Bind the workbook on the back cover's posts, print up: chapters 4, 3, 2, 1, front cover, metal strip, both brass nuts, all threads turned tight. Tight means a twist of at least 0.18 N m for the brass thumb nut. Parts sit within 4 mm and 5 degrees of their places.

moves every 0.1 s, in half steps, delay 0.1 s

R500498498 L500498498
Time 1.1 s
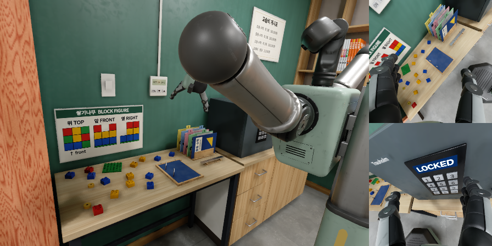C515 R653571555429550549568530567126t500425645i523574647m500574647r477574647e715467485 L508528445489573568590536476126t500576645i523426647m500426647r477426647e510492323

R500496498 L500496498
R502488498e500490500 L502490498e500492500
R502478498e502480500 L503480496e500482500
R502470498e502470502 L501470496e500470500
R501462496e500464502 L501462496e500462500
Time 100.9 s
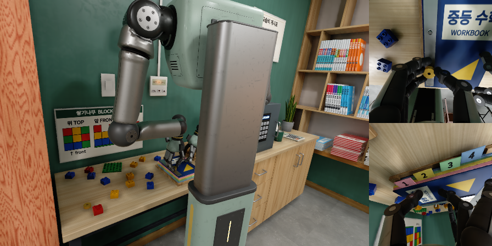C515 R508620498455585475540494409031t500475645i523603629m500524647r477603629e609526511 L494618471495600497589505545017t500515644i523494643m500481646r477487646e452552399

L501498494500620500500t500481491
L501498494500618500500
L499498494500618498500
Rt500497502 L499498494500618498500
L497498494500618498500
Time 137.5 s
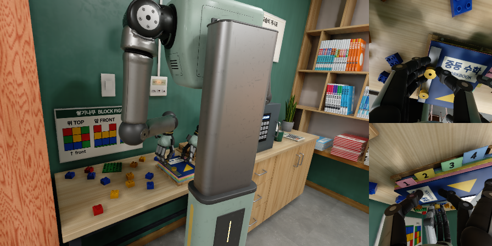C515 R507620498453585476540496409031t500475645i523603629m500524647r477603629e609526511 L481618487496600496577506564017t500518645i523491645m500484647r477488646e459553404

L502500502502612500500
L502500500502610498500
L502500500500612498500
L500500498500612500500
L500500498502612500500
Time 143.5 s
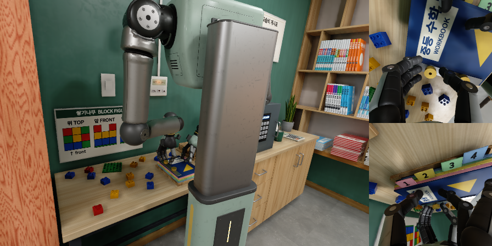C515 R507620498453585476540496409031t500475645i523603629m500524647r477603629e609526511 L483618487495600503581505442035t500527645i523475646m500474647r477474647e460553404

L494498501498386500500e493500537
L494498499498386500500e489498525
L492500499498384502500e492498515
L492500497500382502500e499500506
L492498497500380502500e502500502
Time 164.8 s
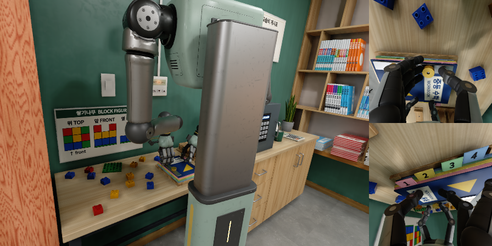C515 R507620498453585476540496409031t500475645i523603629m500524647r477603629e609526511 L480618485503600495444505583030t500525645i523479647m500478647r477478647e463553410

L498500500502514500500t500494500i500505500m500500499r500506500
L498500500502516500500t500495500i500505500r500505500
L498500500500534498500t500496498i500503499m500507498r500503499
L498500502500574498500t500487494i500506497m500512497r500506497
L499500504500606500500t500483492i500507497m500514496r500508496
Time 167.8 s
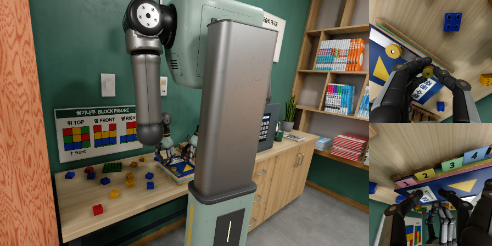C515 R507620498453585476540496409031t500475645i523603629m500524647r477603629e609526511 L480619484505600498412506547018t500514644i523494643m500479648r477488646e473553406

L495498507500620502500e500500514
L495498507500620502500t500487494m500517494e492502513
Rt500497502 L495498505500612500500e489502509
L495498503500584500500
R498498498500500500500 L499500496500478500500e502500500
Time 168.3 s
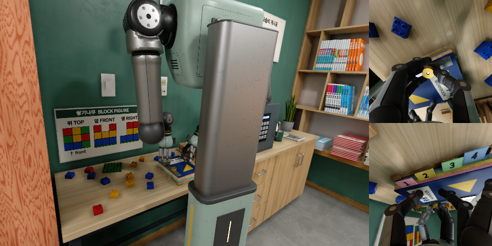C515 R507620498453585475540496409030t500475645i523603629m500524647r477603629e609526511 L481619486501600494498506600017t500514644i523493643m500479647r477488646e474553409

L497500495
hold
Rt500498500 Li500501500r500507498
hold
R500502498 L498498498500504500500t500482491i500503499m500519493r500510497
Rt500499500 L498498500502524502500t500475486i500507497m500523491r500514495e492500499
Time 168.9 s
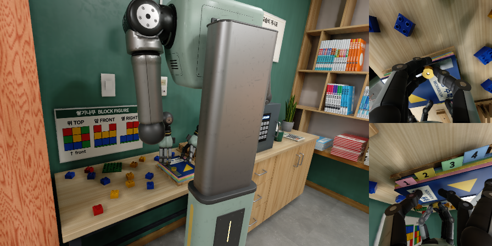C515 R507619498453585476540496409032t500474646i523603629m500524647r477603629e609526511 L480619486502600494481506598016t500514644i523494643m500480647r477486646e474553409

R500504498t500499500 L496496501502544502500t500474486i500507497m500524491r500514495
R500506498 L496496501502552500500t500477487i500504498m500523491r500512495e490500503
Rt500499500 L496496501502556500500t500476486m500525490r500512495
R501506496t500499500 L494496499500558500500t500474485i500501499m500526489r500512495e490500503
R498498498500500500500 L497500495500480500500i500501500e504500499
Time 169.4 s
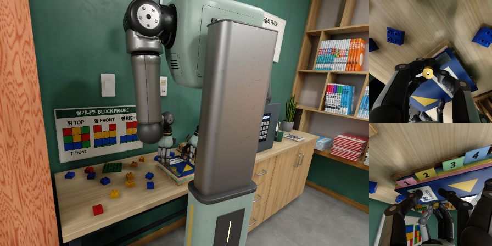C515 R507620498452585476540496409031t500474645i523603629m500524647r477603629e609526511 L481619486499600495517505598016t500513643i523500641m500479647r477488646e472553410

Rt500499500 L497500495
hold
Rt500501500 Lt500475486m500525490r500515494
Rt500501500
R500500498 L498498498500508500500t500487494m500513496r500507497
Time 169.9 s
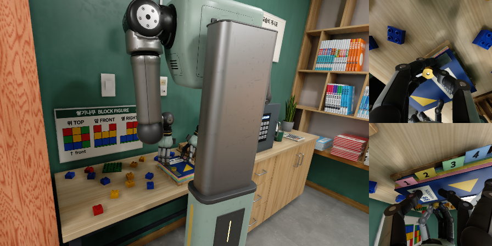C515 R507620498452584476541496409032t500474645i523603629m500524647r477603629e609526511 L481619486500600495509505599015t500513643i523501641m500480647r477487646e473553409

L500498498500524500500t500499500m500501500r500500501e492500499
R498502498 L500498498502528500500t500501500i500499500m500499500r500499500
R499504496 L498500498502516500500r500499500
L496500497500506500500t500500499i500498500m500500499
R501504496 Lt500500499i500498500r500497500
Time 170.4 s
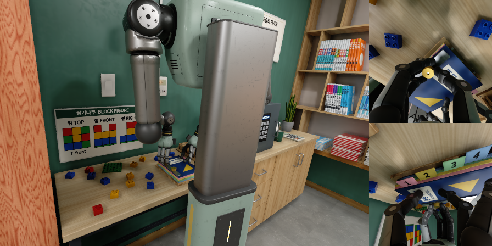C515 R507620499452584476540497409031t500475645i523603629m500524647r477603629e609526510 L481619486499600495524505597020t500515644i523500641m500477647r477487646e472553409

L496498497t500504499i500494501m500496499r500493500
L496494497t500510500i500483504m500492499r500487500
L496486497500498500500t500514501i500479505m500491500r500483501
Rt500499500 L501476496500496500500t500510501i500482504m500495500r500489500
L515472478502472500500t500505501i500488502m500499500r500497500
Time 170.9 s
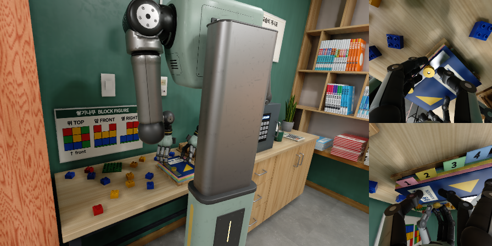C515 R507620499452584476540497409030t500475645i523603629m500524647r477603629e609526510 L480617486499600495524505597038t500525644i523483645m500470646r477474646e474553409

L533478448502436500500m500502500
L544488429500412500500m500503500r500502500
L547502424500404500500i500498501m500504500
Rt500499501 L539514439500422500500
L518522470500460500500
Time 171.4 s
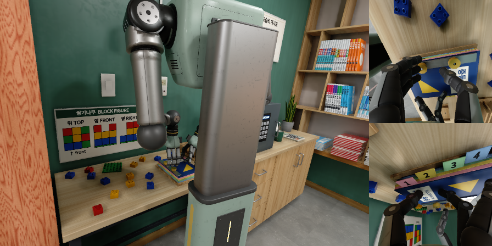C515 R507620498452584476541497409031t500475644i523603629m500524647r477603629e609526510 L491614471502600496458505591038t500528645i523474646m500472646r477473646e477551393

L505522491500486500500
L501518496
L500510498
hold
Rt500498501
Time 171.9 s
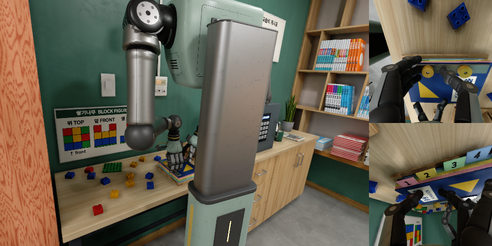C515 R507620499452584476540497409030t500476645i523603629m500524647r477603629e609526510 L492618469502600496448504585037t500528645i523473647m500473646r477473646e469551390

hold
hold
L500500498498500498500t500497500i500504500m500503500r500503500
Lt500495500i500505500m500505500r500504500
R501506496t500498501 L501498496i500505500r500504500
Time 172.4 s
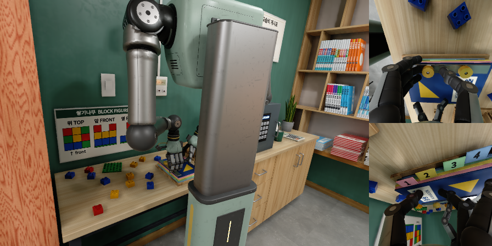C515 R507620499452584476540497409031t500475645i523603629m500524647r477603629e609526510 L492619469503600495448506585035t500527645i523475647m500475646r477474646e470551390

Lt500495500i500505500m500505500r500504500
Lt500495500i500505500m500499500r500504500
L498500500500504500500t500495500i500505500m500499500r500504500
L498500502500522500500t500495500i500505500r500504500
L500500502500544500500t500495500i500505500r500504500
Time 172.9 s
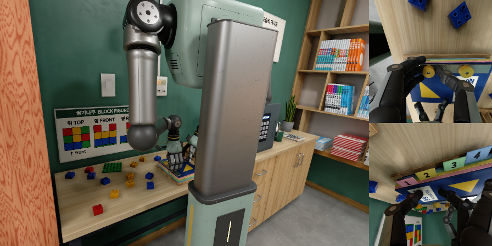C515 R507620499452584476540497409031t500475645i523603629m500524647r477603629e609526510 L492618469503600495451506587026t500520645i523483647m500476647r477480646e471551390

L500498502500554500500t500495500i500505500r500504500
Rt500497501 L500498502500556500500t500495500i500505500r500504500
L500500502500554500500t500495500i500506500r500504500
L498500500500554500500t500501500i500506500r500504500
L498500500500556500500i500506500r500504500
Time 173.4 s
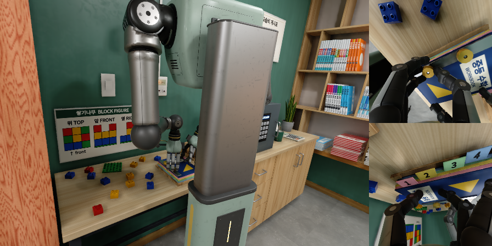C515 R507620499452584476541497409031t500475645i523603629m500524647r477603629e609526510 L492618470500600494499506600021t500515645i523490647m500476647r477485646e472552394

L498500500500556500500i500505500r500505500e501502506
L498500500500556500500r500505500e495502503
L496500501500554500500r500505500e492500503
L494500501500554500500r500504500
L494500501500556500500r500502500e489500507
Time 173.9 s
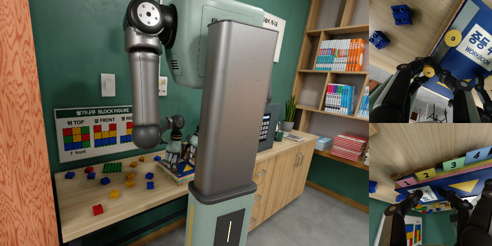C515 R507620498452584476541497409031t500475645i523603629m500524647r477603629e609526510 L493618470498600495549506587024t500517645i523496647m500476647r477492646e472552396

L495498503500556500500t500488495i500507497m500506498r500504498
L495498503500552502500t500476489i500513494m500513496r500509495
L494500503500532502500t500468482i500516491m500517494r500513493
Lt500470483
L490498501i500506497m500517494
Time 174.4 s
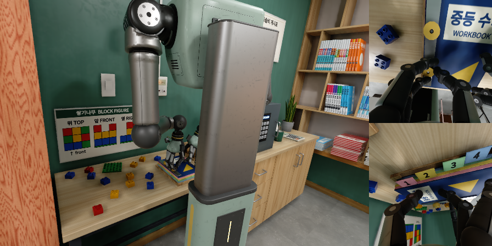C515 R507620498452584476541497409031t500475645i523603629m500524647r477603629e609526510 L494619470496600496579506560018t500514644i523509640m500478646r477496645e471553399

L488498500502500500500m500518494r500512494
Li500500501
hold
L498500498500500500500
hold
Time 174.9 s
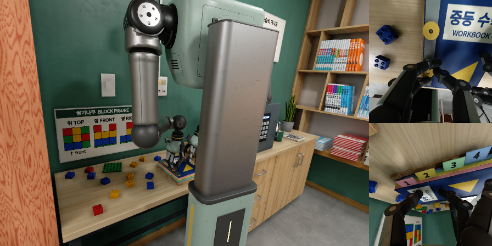C515 R507620498452584476541497409031t500475645i523603629m500524647r477603629e609526510 L494619471496600496580505560018t500514644i523512639m500478646r477496645e471553399

Rt500498501
hold
L498498498
hold
L498500498t500474485m500520493
Rt500497501
L498500498500500500500
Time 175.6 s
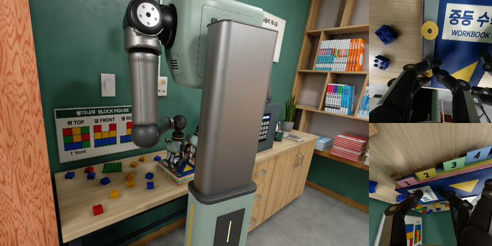C515 R507620499452584476541497409031t500475645i523603629m500524647r477603629e609526510 L495619471496600496580506560018t500512644i523512639m500476646r477496645e471553399

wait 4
Lt500485493m500512497r500507497
R501508496t500497501 Lt500499500m500501500r500501500
Lt500501500i500499500m500499500r500499500
hold
Lt500500499i500498500r500499500
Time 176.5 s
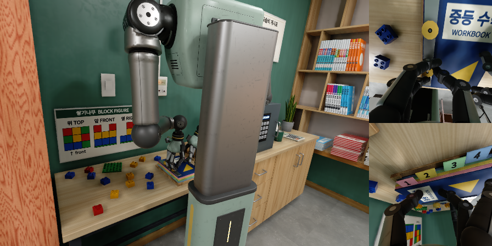C515 R507620499452584476541497409031t500475645i523603629m500524647r477603629e609526510 L495619470496600496580506560022t500514644i523512639m500475646r477494645e472553399

Lt500500499i500498500m500499500r500499500
Lt500503500i500495501m500496500r500495500
Lt500509500i500483505m500491500r500485501
L498498500t500515500i500474506m500489500r500480501
Lt500510501i500479505m500493500r500476501
Rt500496501 Lt500505501i500479503m500497500r500482500
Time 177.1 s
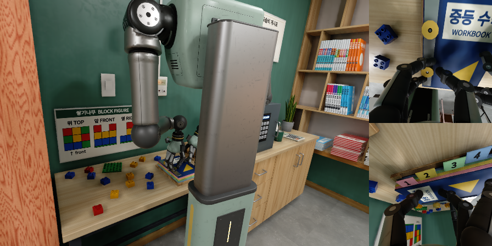C515 R507620499452584476541498409031t500475645i523603629m500524647r477603629e609526510 L495619471496600496580506560037t500522644i523497643m500467646r477483646e471553399

Li500486502m500501500r500496501
L496498497502492500500m500502500r500504501
L490498497502474500500m500503500
L486496498500448500500i500498500m500503500r500504500
L488496496500420500500m500503500
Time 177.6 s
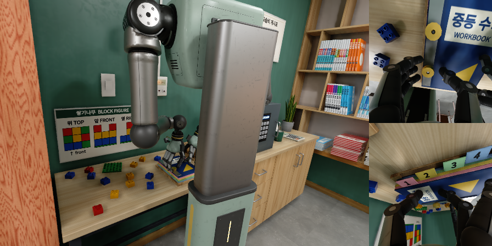C515 R507620498452584476541497409031t500475645i523603629m500524647r477603629e609526510 L494618471496600496574505567044t500527645i523476647m500466646r477472647e471553398

Rt500496502 L493498493500398500500m500503500e490496468
L495500491500388500500m500503500e485496464
L497500492500386500500m500503500
L497500490500386502500m500503500
L499500492502402502500m500503500
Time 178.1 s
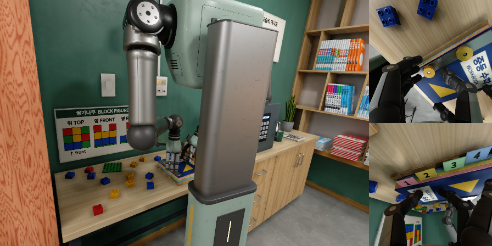C515 R507620498452584476540498409031t500475645i523603629m500524647r477603629e609526510 L492618469501600494491506599040t500527645i523475647m500470647r477474647e470551390

L499500496502450500500m500503500
L498500498m500503500
L500500498500498500500
L500500498500500500500
hold
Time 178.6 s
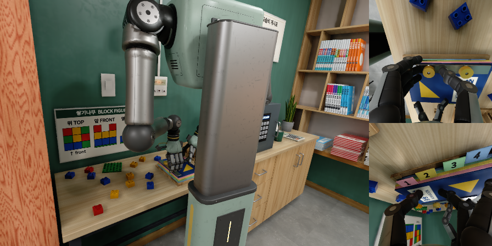C515 R507620499452584476540498409031t500475645i523603629m500524647r477603629e609526510 L492618469503600495448506585036t500527645i523475647m500474647r477474647e468551387

Rt500496501 Lt500497500i500503500m500502500r500503500
Lt500495500i500505500m500505500r500505500
Lt500495500r500505500
Lt500495500i500505500m500505500r500505500
Lt500495500i500505500m500501500r500505500
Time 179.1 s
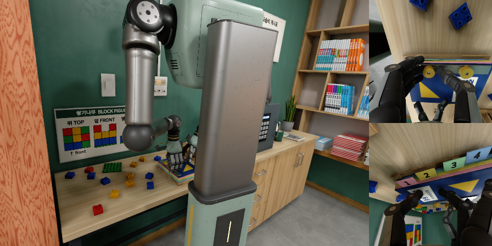C515 R507620498452584476540498409031t500475645i523603629m500524647r477603629e609526510 L492618469503600495448506585028t500523645i523479647m500478647r477479647e468551387

Lt500495500i500505500m500499500r500505500
Lt500495500i500505500m500499500r500505500
Lt500495500i500505500r500505500
Lt500499500i500505500r500505500
Li500505500r500501500
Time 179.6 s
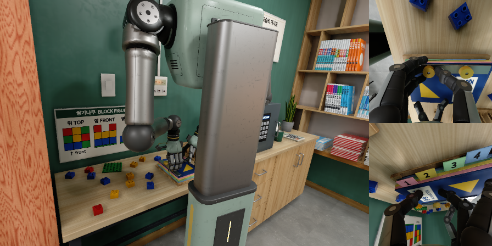C515 R507620499452584476540498409031t500475645i523603629m500524647r477603629e609526510 L492618469503600495448506585023t500517645i523486647m500477647r477485647e468551387

Li500505500
Li500505500
Li500505500
Lt500496498i500501499m500502499r500503499
Lt500484494i500506497m500509498r500509497
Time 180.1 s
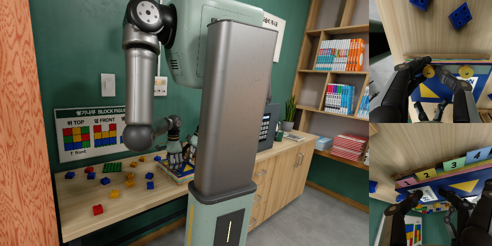C515 R507620498452584476541498409031t500475645i523603629m500524647r477603629e609526510 L492618469503600495448506585023t500518645i523493647m500477647r477485647e468551387

Lt500476489i500510495m500513496r500514495
Lr500513495
L500498498t500477488i500507496m500514495r500515494
R501508496t500495502 Lt500475486i500505497m500516494r500517493
Lt500473484i500504498m500518494r500518492
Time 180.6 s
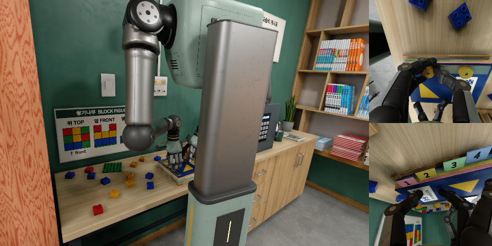C515 R507620499452584476540497409031t500475645i523603629m500524647r477603629e609526510 L492618469503600495448506585018t500514644i523504641m500478646r477486647e468551387

L500498498500508500500t500472484i500503499r500519492
L500498500500530500500
L500498500500548500500
L500498500500556500500
L500498500500556500500t500474485m500519493
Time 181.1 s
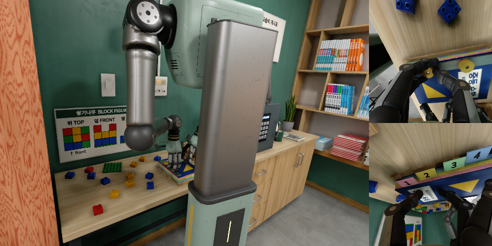C515 R507620499452584476540498409031t500475645i523603629m500524647r477603629e609526510 L492619470502600495471506596017t500513644i523507640m500478646r477488646e469551389

L498498500500556500500
Rt500495501 L498498498500556500500
L496498497500558500500m500521493r500513494
R498498498500500500500 L498500498500492500500
L495502495500468500500m500524491r500508496
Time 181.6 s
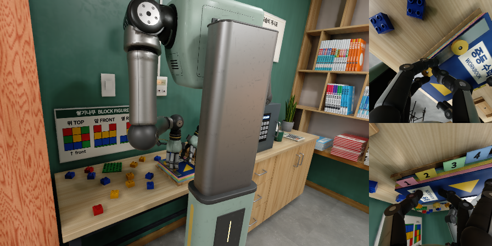C515 R507620498452584476541498409031t500475645i523603629m500524647r477603629e609526510 L493618471500600495516505599018t500511643i523507640m500476647r477493645e470552393

Rt500497501
Rt500502500 Lt500477487r500511495
hold
Rt500503499 L497500495500504502500
R501502496t500503499 L497500495500516502500
Rt500503499 L499502496500530500500
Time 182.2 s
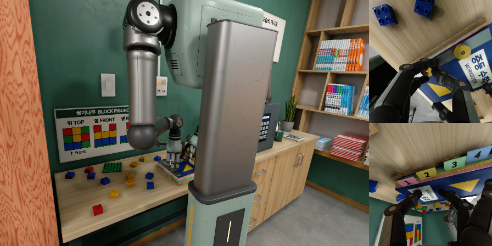C515 R507620499451584476541498409033t500473646i523603629m500524647r477603629e609526510 L493618471501600495503505600017t500511643i523507640m500476647r477492645e470552392

R501504496 L499502496500534500500m500525490r500510495
L498502498500534500500
R501504496t500502500 L498502498500528500500m500527490r500508497
L497502495500522500500
L495502495t500479489m500529489r500505498
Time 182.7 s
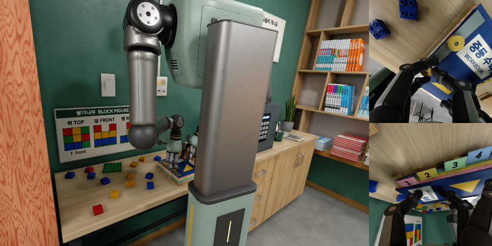C515 R507620499451584477540498409031t500475645i523603629m500524647r477603629e609526510 L494618471500600495529505596018t500510642i523507640m500474647r477495644e470552394

L493504495498506502500t500481490m500531487r500501499
Lt500482489i500502500m500524492r500505497
hold
L493506495500504502500t500486493i500501500m500519495r500503499
L493504495500518502500t500496498i500499500m500507498r500498501
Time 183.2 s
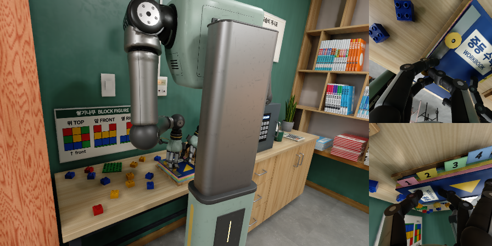C515 R507620499451584477540498409031t500475645i523603629m500524647r477603629e609526510 L494618471499600495534505594013t500504639i523508640m500473648r477502640e471552395

L493504495499532504500t500501500m500501499r500496502
L495506495499524504500t500501500i500498500m500500499r500496501
L495506495498512502500t500502500i500498500r500496501
R501498496 L495504495498504500500i500497500m500499500
R501490494 Lt500504501i500496501m500497500r500494502
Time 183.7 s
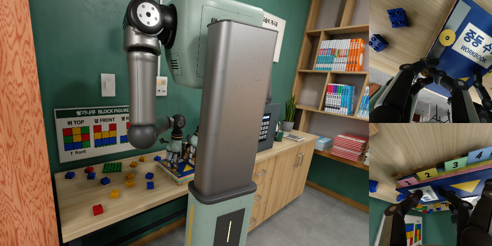C515 R507620499451584477540498409031t500475645i523603629m500524647r477603629e609526510 L494618471497600496549505587015t500505639i523507640m500472648r477501641e470552396

R503478496 L495500495t500512503i500487503m500495500r500483504
R508462499t500499500 L495496495t500522505i500480505m500493499r500474505
R526442504 L495484495t500529505i500475505m500492499r500464505
R540428503 L493472495504496501500i500477504m500490499r500466505
R540436503 L489462490515478494500t500513502i500480502r500475502
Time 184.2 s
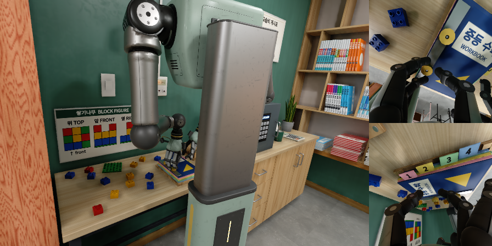C515 R510612499452584476541498409030t500475645i523603629m500524647r477603629e614522511 L494616471497600495549505587039t500522643i523488644m500465647r477482644e473552395

R532454500 L484458484524460487500t500505501m500496500r500495501
R520470499 L480464481524450483500m500499500r500503500
R514478500 L478470481523446481500m500501500r500506500
R510484499 L478472481519442482500i500498500m500502500r500504500e381470441
R510488501 L475468478511430481500m500503500e447468432
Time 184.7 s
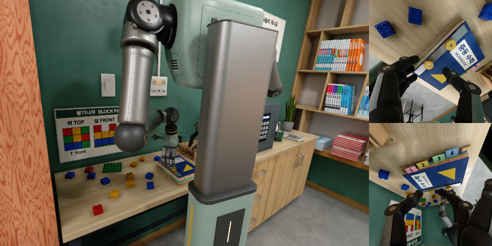C515 R518600500451584476541498409031t500475645i523603629m500524647r477603629e623513512 L490607468507599515515485598058t500535645i523468646m500459647r477465646e460549380

R508490499 L475464478500426482500m500503500e534476430
R506492497 L480470481496438485500m500503500e568484445
L488478486497454492500m500503500
L489486490497470495500m500504500
L491492495499484496500
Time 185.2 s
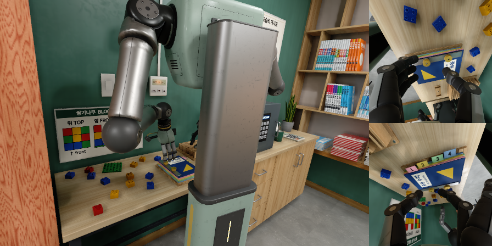C515 R520598500451584476541498409031t500475645i523603629m500524647r477603629e625511512 L484599464509597522456484588054t500535645i523467646m500463647r477467646e462542365

L494496497500492498500m500503500
L498500498500498500500
hold
L501500496m500501500
hold
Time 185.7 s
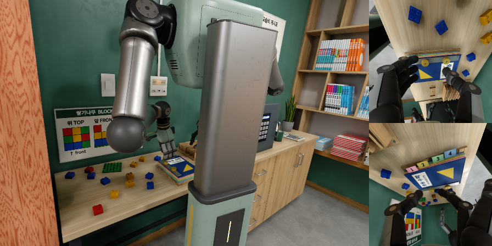C515 R519598500452584476541498409031t500475645i523603629m500524647r477603629e624511512 L483598463509597522449486585051t500535645i523467646m500466647r477467646e466542364

hold
L500498498
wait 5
L500500498
hold
hold
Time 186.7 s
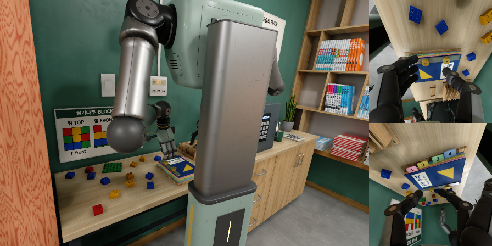C515 R519598500452584476541498409031t500475645i523603629m500524647r477603629e624511512 L483598463509597522449486585050t500535645i523467646m500467647r477467646e466542364

hold
hold
hold
hold
hold
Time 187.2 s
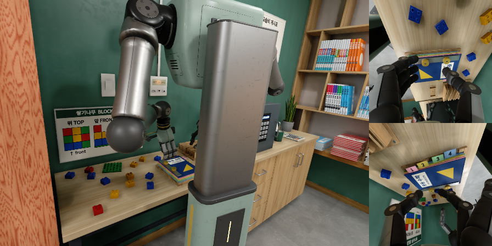C515 R519598500452584476541498409031t500475645i523603629m500524647r477603629e624511512 L483598463509597522449486585050t500535645i523467646m500467647r477467646e466542364

hold
hold
hold
hold
hold
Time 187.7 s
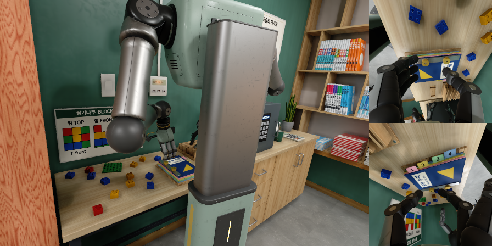C515 R519598500452584476541498409031t500475645i523603629m500524647r477603629e624511512 L483598463509597522449486585050t500535645i523467646m500467647r477467646e466542364

done
